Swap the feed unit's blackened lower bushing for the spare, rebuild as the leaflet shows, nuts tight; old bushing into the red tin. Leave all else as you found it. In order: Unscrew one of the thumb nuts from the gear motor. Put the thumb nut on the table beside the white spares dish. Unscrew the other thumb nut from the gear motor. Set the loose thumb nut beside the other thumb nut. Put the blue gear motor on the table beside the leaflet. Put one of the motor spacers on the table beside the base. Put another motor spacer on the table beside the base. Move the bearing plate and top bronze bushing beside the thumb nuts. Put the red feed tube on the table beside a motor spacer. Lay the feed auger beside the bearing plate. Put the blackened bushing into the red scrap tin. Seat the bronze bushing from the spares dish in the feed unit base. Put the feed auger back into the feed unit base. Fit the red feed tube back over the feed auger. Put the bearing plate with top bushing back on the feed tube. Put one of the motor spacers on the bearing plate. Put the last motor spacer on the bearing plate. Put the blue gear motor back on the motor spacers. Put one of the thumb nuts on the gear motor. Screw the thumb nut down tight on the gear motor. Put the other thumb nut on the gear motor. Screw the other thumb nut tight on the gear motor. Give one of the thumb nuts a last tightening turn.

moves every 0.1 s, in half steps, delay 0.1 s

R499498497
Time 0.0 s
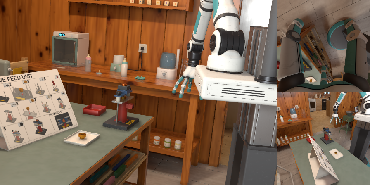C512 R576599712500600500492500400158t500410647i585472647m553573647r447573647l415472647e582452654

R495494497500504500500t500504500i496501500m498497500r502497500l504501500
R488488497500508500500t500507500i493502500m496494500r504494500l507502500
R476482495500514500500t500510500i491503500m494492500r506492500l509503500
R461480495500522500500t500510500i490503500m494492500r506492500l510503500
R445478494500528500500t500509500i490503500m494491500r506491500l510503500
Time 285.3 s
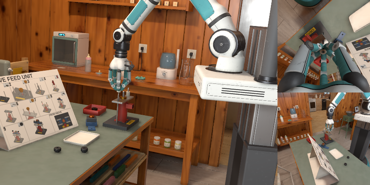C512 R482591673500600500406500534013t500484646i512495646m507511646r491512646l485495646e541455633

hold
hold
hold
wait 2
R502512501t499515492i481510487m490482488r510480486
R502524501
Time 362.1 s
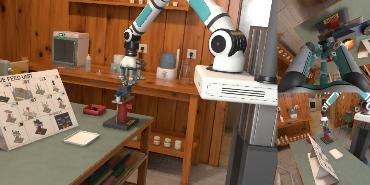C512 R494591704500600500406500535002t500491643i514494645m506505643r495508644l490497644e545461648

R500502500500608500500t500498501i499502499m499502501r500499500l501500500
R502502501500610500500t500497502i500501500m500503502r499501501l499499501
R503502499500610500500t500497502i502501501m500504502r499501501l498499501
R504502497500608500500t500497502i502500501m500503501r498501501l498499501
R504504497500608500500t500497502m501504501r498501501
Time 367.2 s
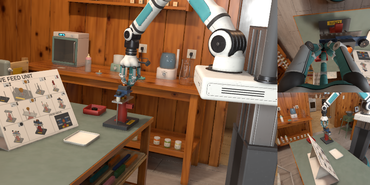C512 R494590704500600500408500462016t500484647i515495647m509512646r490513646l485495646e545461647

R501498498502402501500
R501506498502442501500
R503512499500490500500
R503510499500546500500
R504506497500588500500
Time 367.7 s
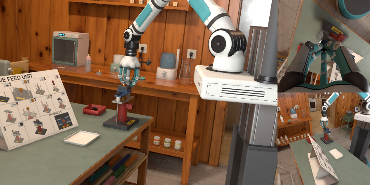C512 R493591705500600501418500442016t500484647i516494647m510513647r490513646l486496646e545461648

R504506497500606500500
R504506497498608499500i499501499
R502506496497608501500l498498502
R502506496499610502500i499502499
R504506495500610500500l498498502
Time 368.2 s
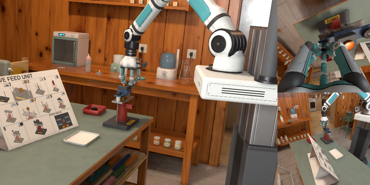C512 R493591705500600501404499527016t500484647i516494647m510513647r490513646l486496646e545461648

R503506495498610499500t500500499l498497502
R502506496497608501500
R502506496499608502500i499502499
R503506495500610500500
R503506495498610499500i498501499l498496502
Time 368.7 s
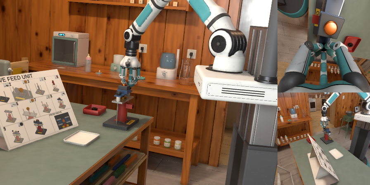C512 R494591705500600501480500598016t500484646i516496646m510513647r490513646l485497646e545461647

R502506496499610502500
R502506496499610502500i498500500
R502506496499608502500i498500500
R502506496500608500500t500500501l498495503
R502506496500610500500
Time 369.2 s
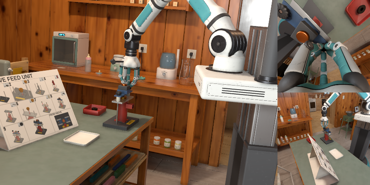C512 R494591704500600500571500570016t500484647i516496647m510513646r490513646l485497646e545461648

R502506496500610500500i498500499l497494503
R501506498500610500500i498499499
R501506498500608500500
R501506498502608501500l496493503
R501506498502610501500
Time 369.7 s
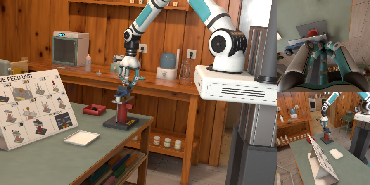C512 R494591704500600500598500479016t500484647i516495647m510513647r490513646l486496646e545461648

R501506498500602500500
R501506498500566500500
Rl495493502
hold
Ri497500498l495492503
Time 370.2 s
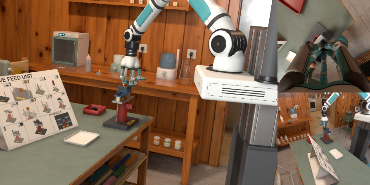C512 R494591704500600500583500444016t500484647i516495647m510513646r490513646l486495646e545461648

hold
hold
R501498498
R501490498500494500500l494493503
R501490498500458500500i497501499l498499501
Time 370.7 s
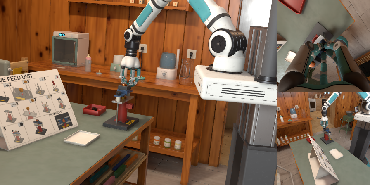C512 R493590704500600500584500445016t500484647i514495646m510513646r490513646l482489649e545461647

R503494499500418500500i500500501l502505498
R503498499500398500500i502500501l504506498
R503498499502394501500
R503498499502392501500
R501498498500392500500
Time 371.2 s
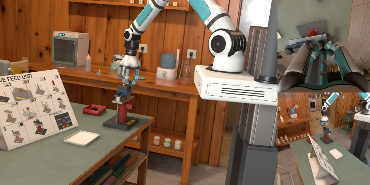C512 R494590704500600500595500531016t500484647i515495646m510513647r490513646l485494647e546460647

R501498498500394500500
R503498499500394500500
R503498499500394500500
R503498499500394500500
R501498498500394500500
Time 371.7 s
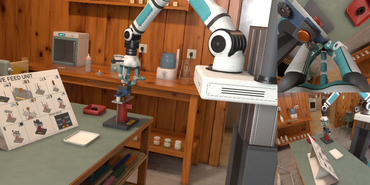C512 R494590704500600500517500599016t500484647i515495646m510513647r490513646l485495647e546460647

R501498498500394500500
R501498498500392500500
R503498499500392500500
R503498499500394500500
R503498499500394500500
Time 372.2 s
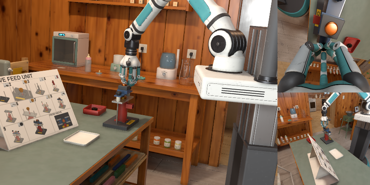C512 R494590704500600500433500575016t500484647i515495646m510513647r490513646l485495647e546461647

R501498498500394500500
R501498498500394500500
R502498496500394500500
R504498497500392500500
R503498499500392500500
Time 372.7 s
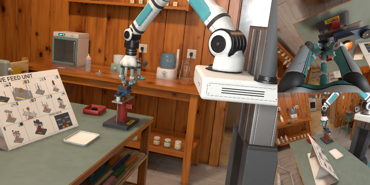C512 R494590704500600500401500485016t500484647i515495646m510513647r490513646l485495647e545461647

R503498499502394501500
R501498498502398501500
R501504498500434500500
R501512498500480500500
R503510499500536500500
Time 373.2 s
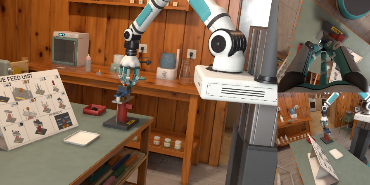C512 R493591705500600500433500426016t500484647i516495647m510513647r490513646l486495646e545461648

R504506497500580500500
R504506495498604499500i499501500l498499501
R504506495498608499500
R504506495498610499500t500500499
R504506495500610500500
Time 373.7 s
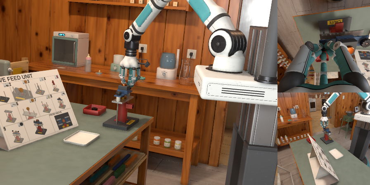C512 R493591705500600500400500503016t500484647i516494647m510513647r490513646l485497646e545461648

R504506497500610500500i499502499l498497502
R504506497497608501500
R502506496497608501500
R502506496500610500500i498502499l498496502
R503506495500610500500
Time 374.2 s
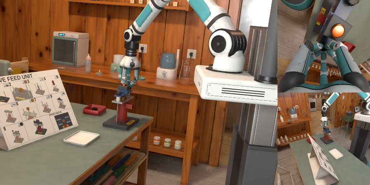C512 R493591705500600501457500590016t500484646i516495647m510513647r490513646l485496646e545461648

R503506495499610502500
R502506496499608502500l498496502
R502506496499608502500i498500499
R502506496499610502500l498495503
R502506496500610500500
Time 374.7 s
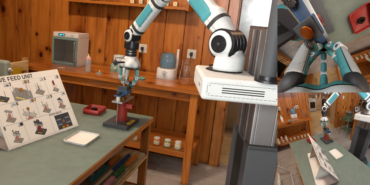C512 R494591705500600500553500585016t500484646i516496647m510513647r490513646l485496646e545461648

R502506496500610500500i498499499
R502506496499610502500l498494502
R501506498499608502500l497494502
R501506498500608500500l497493502
R501506498500610500500t500500501l497493503
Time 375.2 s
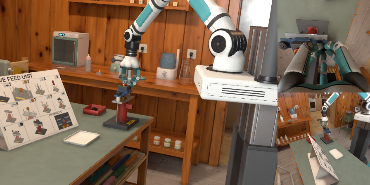C512 R494591705500600500599500512016t500484646i515495646m510513647r490513646l485496646e545461648

R501506498500610500500i498499500
R501506498500606500500
R501506498501574498500
Rl496493503
R501506498500508500500
